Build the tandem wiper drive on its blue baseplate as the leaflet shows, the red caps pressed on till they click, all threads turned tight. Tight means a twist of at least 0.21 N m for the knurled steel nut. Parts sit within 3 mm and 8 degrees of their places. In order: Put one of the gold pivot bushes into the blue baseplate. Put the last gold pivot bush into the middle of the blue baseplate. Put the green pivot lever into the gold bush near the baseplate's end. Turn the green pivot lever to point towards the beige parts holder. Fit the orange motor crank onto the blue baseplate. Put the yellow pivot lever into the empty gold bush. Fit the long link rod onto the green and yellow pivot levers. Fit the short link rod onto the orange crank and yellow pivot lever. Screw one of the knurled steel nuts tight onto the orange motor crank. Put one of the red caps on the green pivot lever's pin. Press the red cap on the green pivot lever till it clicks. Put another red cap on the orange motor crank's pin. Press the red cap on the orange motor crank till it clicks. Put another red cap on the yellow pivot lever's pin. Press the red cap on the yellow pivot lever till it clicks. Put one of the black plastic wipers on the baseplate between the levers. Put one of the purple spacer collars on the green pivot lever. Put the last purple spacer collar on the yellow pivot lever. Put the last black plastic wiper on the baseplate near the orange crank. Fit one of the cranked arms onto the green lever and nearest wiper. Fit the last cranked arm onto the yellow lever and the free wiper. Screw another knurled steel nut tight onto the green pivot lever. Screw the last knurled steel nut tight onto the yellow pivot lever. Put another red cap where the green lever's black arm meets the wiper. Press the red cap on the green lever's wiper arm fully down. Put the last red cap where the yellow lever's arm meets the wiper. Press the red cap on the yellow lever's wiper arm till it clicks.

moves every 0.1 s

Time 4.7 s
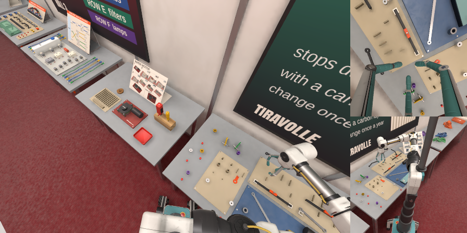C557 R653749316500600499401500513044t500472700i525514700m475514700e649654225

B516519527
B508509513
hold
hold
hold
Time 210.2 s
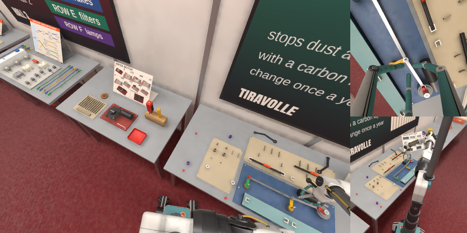C557 R701768278501600500599499510028t500479700i518510699m482511700e653640224

hold
hold
hold
hold
hold
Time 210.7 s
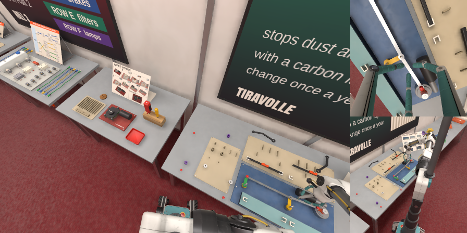C556 R697772279499600500600501510028t500479700i518510699m482511700e645641225

hold
hold
hold
hold
R494489503500499500500 B500500500
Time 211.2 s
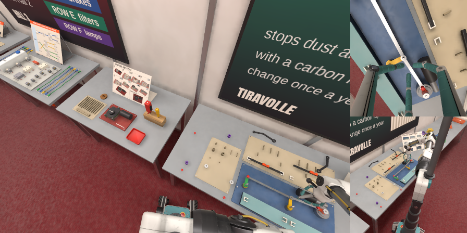C556 R698770279500600500600500510028t500479700i518510699m482511700e647640225

R486481510500497500500
R469480523500494500500
R453487536500491500500
R442495545500489500500
R437498550500488500500
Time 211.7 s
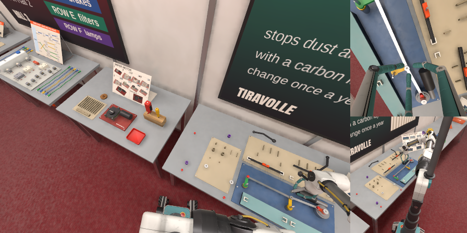C556 R687766288500600500599500517028t500479700i518510699m482511700e646637225

R435500551500487500500
R435500551501487500500
R436500551501487500500
R436499551501487500500
R436500551500487500500
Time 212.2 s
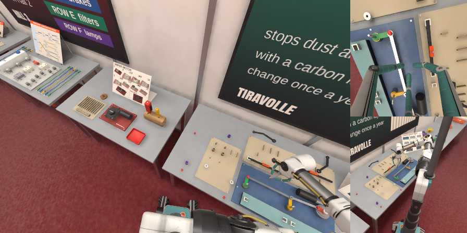C556 R658766311500600500593500537028t500479700i518510699m482511700e648651230

R436501551500487500500
R436502551500487500500
R435503551501488500500
R435504551501488500500
R435505551501487500500e478560550
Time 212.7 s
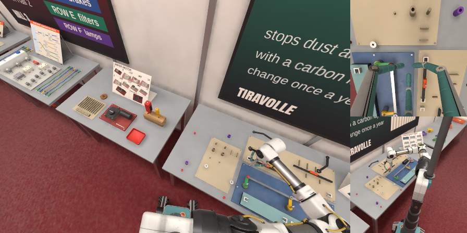C556 R631767333500600500584500554029t500479700i518510699m482511700e645681243

R436506551500487500500e474552555
R436507551500487500500
R436508551500487500500
R436510551501487499500
R436511550501487499500
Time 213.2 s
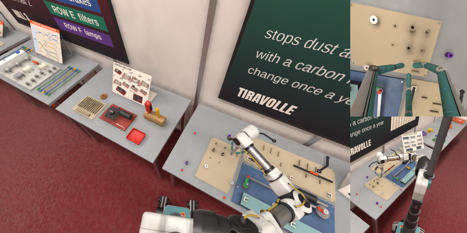C557 R605771355500600500573501569029t500479700i518510699m482511700e632701267

R436512550501488500500
R436513550501488500500
R437514550500488500500
R437514549501487499500
R437514549501487500500e447502551
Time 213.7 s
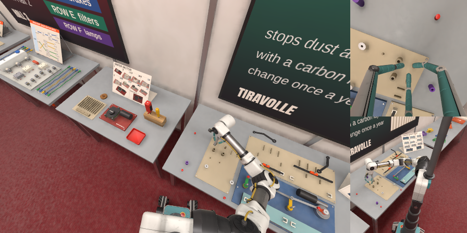C557 R582777374500600499561501579029t500479700i518510699m482511700e612709291

R437514549501487500500e444498549
R438514549501488500500e440494548
R439514548501488500500e437492545
R444513544501489500500e437488540
R455510535502491499500
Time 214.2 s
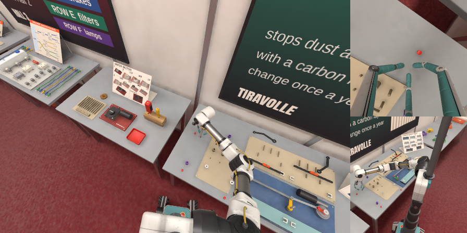C557 R554784396499600499544501590029t500479700i518510699m482511700e587707311

R467506524502493499500
R482503513
R492500505
R498499501
hold
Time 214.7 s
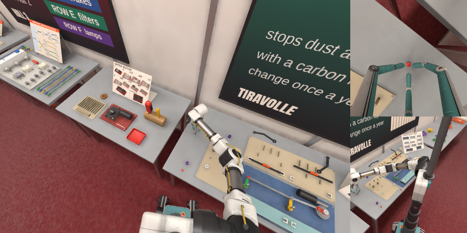C557 R547786403500600500538500593029t500479700i518510699m482511700e577705316

hold
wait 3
R499499498
hold
hold
hold
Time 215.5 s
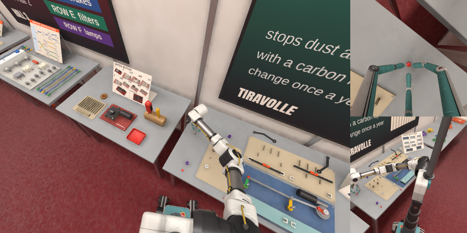C557 R546786403500600500538500593029t500479700i518510699m482511700e577705316

R498507499
R497515499499500500500
R496521498
R496519499
R498513499
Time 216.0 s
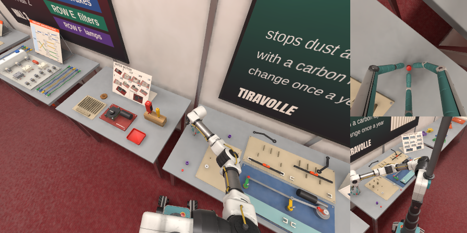C557 R546793402500600499538501593029t500479700i518510699m482511700e573706316

hold
hold
hold
hold
Rt500505500i496498500m504497500
hold
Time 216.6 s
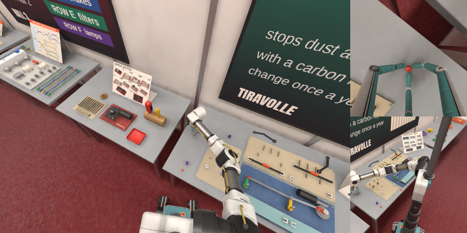C557 R546794403500600499538500593024t500482700i516509699m484509700e573706316

Rt500505500i496498500m505497500
Rt500505500i496498500m505497500
Rt500505500i496498500m505497500
Rt500505500i496498500m505497500
Rt500502499i498499499m503498499
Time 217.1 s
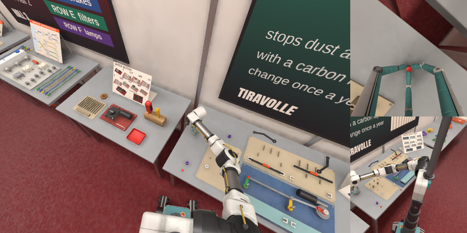C557 R546794403500600499538500592013t500488700i512507700m489506700e573706316

Rt500506497i493496497m508495496
Rt500507497i491494496m510494495
hold
Rt500506498m508496497
Ri491496497
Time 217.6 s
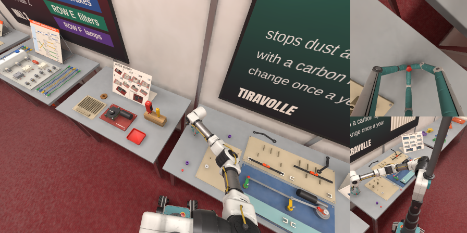C557 R546794403500600499538501593011t500489699i512506699m490506699e573706316

hold
hold
R503488495500501500500
R510478489
R527475477500503500500
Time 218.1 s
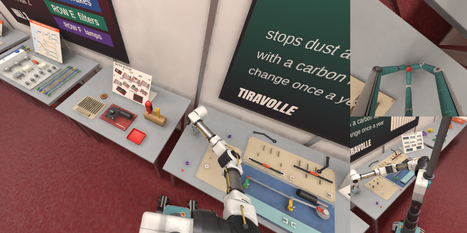C557 R548790401500600500539500592011t500489699i511507699m490506699e576707315

R543479464500504500500e561508471
R555483454500505500500
R559485450499506500500
R560485449499506501500
R560485449498506500500
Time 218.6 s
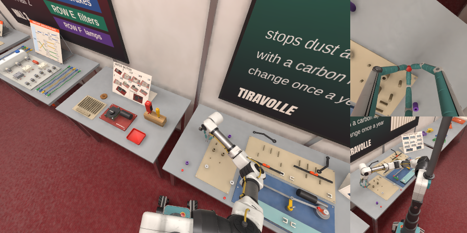C557 R570783383500600500546500589011t500489699i511507699m490506699e602710299

R561485449498506500500
R560485449499506500500e553488451
R561486449499506500500e551483449
R560487449499506500500e548479448
R561488449498506500500
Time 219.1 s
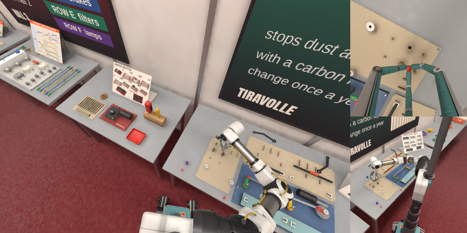C557 R596778362500600499554501584011t500489699i511507699m490506699e625706277

R561489449498506500500
R561490449499506500500
R560491449499506500500
R561492449499506500500
R561493449499506500500i490495496
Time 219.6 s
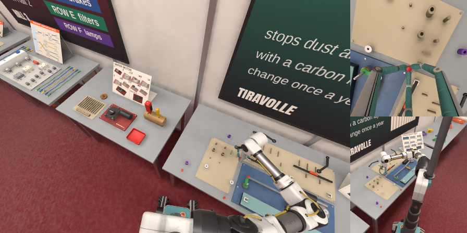C557 R622775341499600498561502579011t500489699i511507699m490506699e640693255

R561494449499506500500
R561495448499506500500
R561496448499506500500
R562497448499506500500
R562498449499506500500
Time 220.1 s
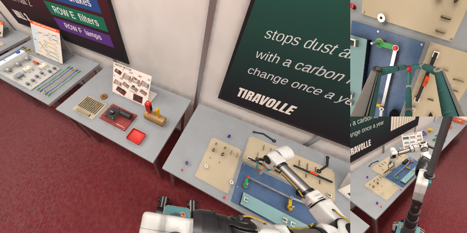C556 R648774319499600497568503574011t500489699i511507699m490506699e648671236

R561499449499506500500
R561500449499506500500
R561500449500506500500
R562500448500506500500
R561500449500506500500
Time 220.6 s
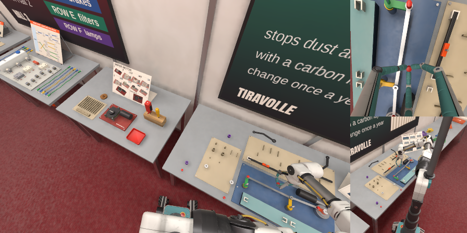C556 R674775298498600496574504567011t500489699i511507699m490506699e649651229

R559500450499506500500
R554500454499505500500
R544500463499504499500
R531500473500503499500t500505499i491495497m508497498
R517499484
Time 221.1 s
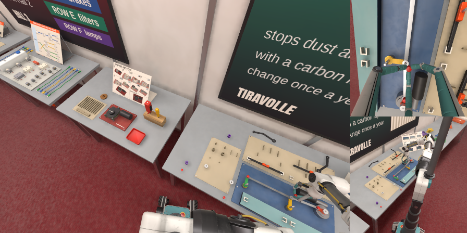C556 R694776282498600496578504562011t500489699i511507699m490506699e648646228

hold
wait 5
R498498500
hold
hold
R497499499
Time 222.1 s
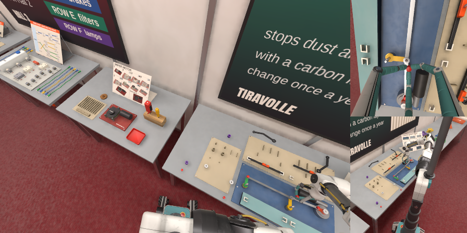C556 R695776281498600496578504562011t500489699i511507699m490506700e648646228

R495501499499500499500
R493502499498500498500
R492502500497500497500
R492502500497500497500
R492502500497500497500m509496496
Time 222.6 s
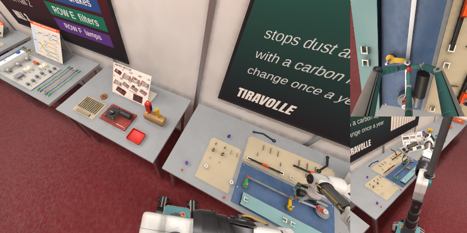C556 R693777281500600493578504562011t500489699i511507699m490506700e648646228

R492503499497499498500
R492503500497499498500
R493503499497500498500
R494503499498500498500
R495503499498500498500m507496497
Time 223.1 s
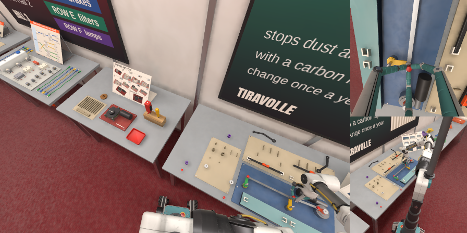C556 R691779281503599489578504562011t500489699i511506699m491506699e648648229

R497504499
R498505499
R499505499
R498504499
hold
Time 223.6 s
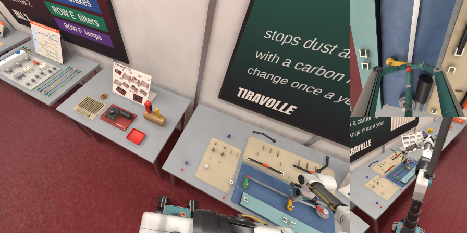C556 R691781281504599488578504562011t500489699i511506699m490506699e648650229

R498500499i490495496
hold
hold
Rt500502499i495498499m504498499
Rt500501500i500500501m501500500
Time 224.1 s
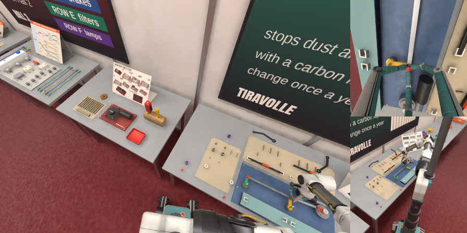C556 R691782281504599488578504562011t500488699i511507699m490506699e648650229

Rt500499500i501500500m499501500
Rt500498500i502501500m499501500
Rt500498500i502501500m498501500
Rt500497500i503501500m498502500
Rt500491500i507504500m491505500
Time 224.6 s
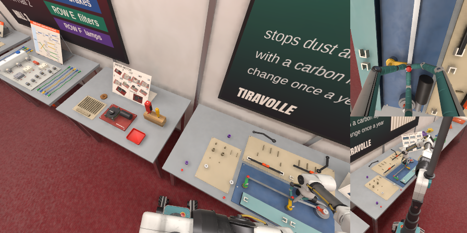C556 R691782281504599488578504562016t500486699i513508699m488506699e648650229

Rt500488500i510506500m486508500
Ri507504500m486508500
Ri504502500m494504500
Rm501500500
hold
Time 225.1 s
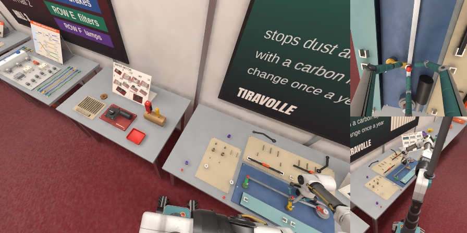C556 R691782281504599488578504562043t500474700i523513699m474515699e648650229

R499494499
R499485499
R499480495502500501500
R500482489505501502500e497481493
R501488482508501503500e497481491
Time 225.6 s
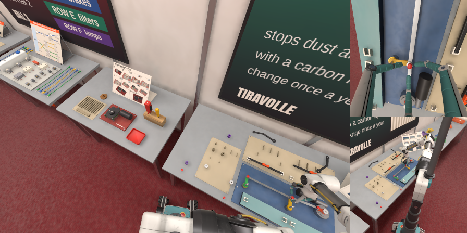C556 R691777280504599490578504562041t500474700i523513699m476514699e648644228

R502493478510501503500
R502497479509501503500
R500502484
R498505490
R497508495
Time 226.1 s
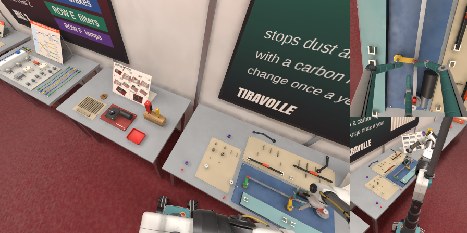C556 R691777273500600500579500561041t500474699i523513699m476514699e646638225

R498508497t500499500
R498509498
R498510497t500497501
R497511497t500496501
R496511497t500494502i501502502
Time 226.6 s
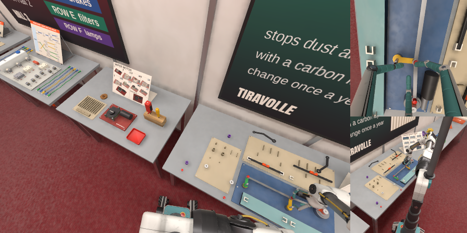C556 R693779274500600501579499562038t500478698i523512698m476514699e647640225

R496511496t500493502
R496509496t500492502
R496505497t500491501i500503503
R496501498t500490502i500503504
R497497499t500490502i500504504
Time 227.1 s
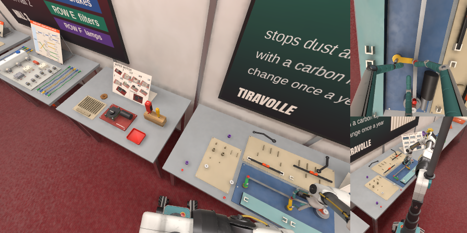C556 R693779274500600501579499562039t500476699i523511698m476514699e648640225

R497493499t500490502
R498490500t500491501
R498490501i500505501
Ri500502500
R497495500t500498500i500499498
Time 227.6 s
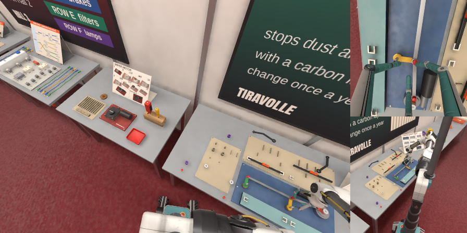C556 R692776274500600500579500562046t500468700i523516701m476514699e646638225

Rt500499500i500497498
Rt500501500
Rt500502500
Rt500502500
Rt500502500
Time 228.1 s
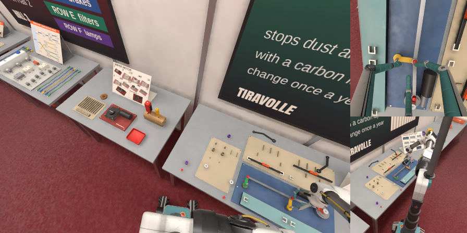C556 R691776274500600500579500562043t500470700i523513700m476514699e646637225

hold
R498491501t500504499i497498499m502498500
R497480504t500502499i500499500m501499500
R493475518500497500500i501500500
R486480537500493500500
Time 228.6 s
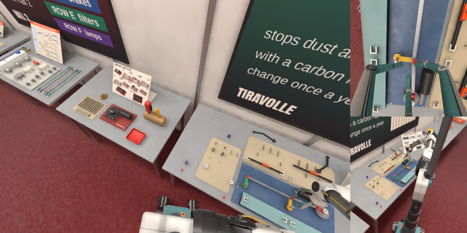C556 R691771276500600500578500562039t500474699i522512699m478513699e645635224

R479490555500489500500i501501500
R476499566500487500500
R474505571500486500500
R474509572501486500500
R474513572501487500500
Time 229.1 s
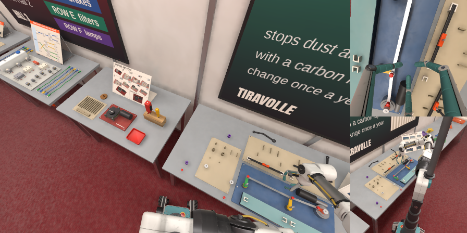C556 R682771302499600499566501575040t500474699i523513699m478513699e648651229

R474515571501487499500
R475517568500487499500
R476517564500487499500
R479515554500490499500
R484512540501492499500
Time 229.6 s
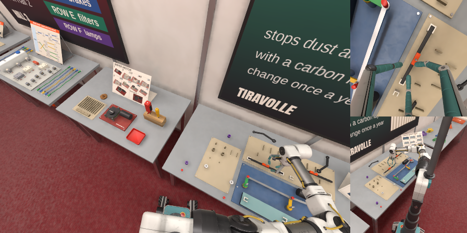C556 R672778330499600499551501586040t500474699i523513699m478513699e645682245

R490507523
R494503510
hold
hold
R499498499500500500500
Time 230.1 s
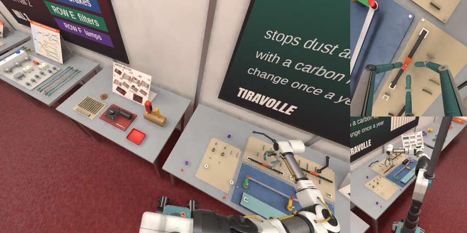C557 R670781336500600500547500588040t500474699i523513699m478513699e643687249

hold
hold
R498505499
R498511498500499500500
R498516498
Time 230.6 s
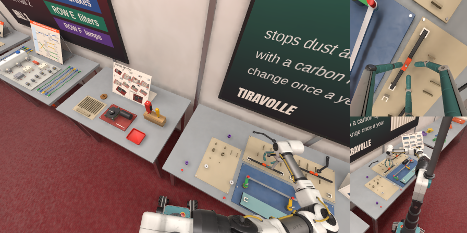C557 R670783336500600500547500588040t500474699i523513699m478513699e643688250

R498516499
R498515499
R498513499
hold
R499503499
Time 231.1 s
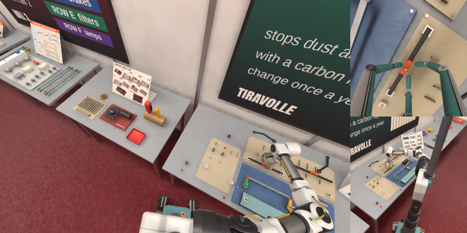C557 R670789336500600500547500588040t500474699i523513699m478513699e641691251

hold
R498499499
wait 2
Rt500504500i496498500m503498500
hold
Rt500504500i496498500m503498500
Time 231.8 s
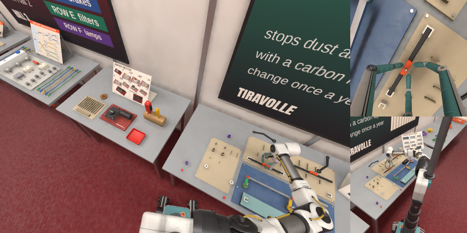C557 R670789336500600500547500588034t500477699i520512699m480511699e641691251

Rt500504500i496498500m503498500
Rt500504500i496498500m503498500
Rt500504500i496498500m503499500
Rt500499500i496498500m503499500
Ri496498500m503499500
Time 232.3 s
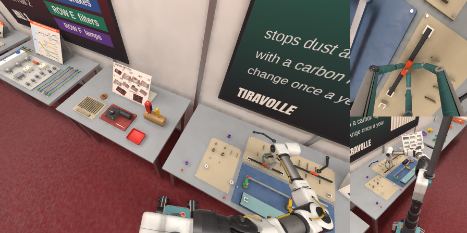C556 R670789336500600500547500588024t500480699i515509699m484509699e641691251

Ri496498500m503498500
Ri496498500m503498500
Ri496498500m503498500
Ri496497500m503498500
Ri496497500m503498500
